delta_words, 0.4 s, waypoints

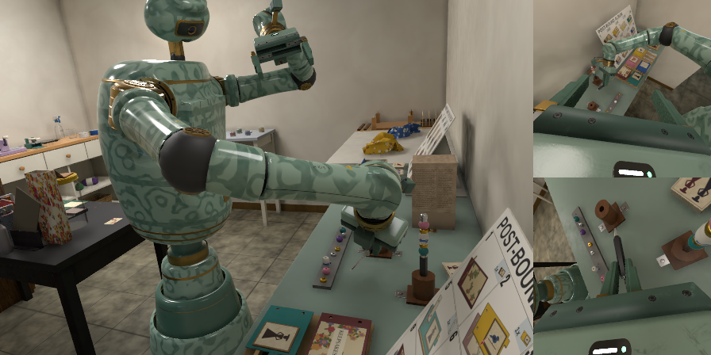R 177 357 674, 11 80 59, 74 33 -59, 13. L 46 -19 882, 11 56 -82, -99 15 -3, 110. Base. Camera 1232, -3 27 96, 99 11 0

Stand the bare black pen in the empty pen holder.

R right 2 up 18 near 2 tipaway 4 cw 14 tipleft 9 close 5 L left 1 near 1 tipaway 0 B500500500
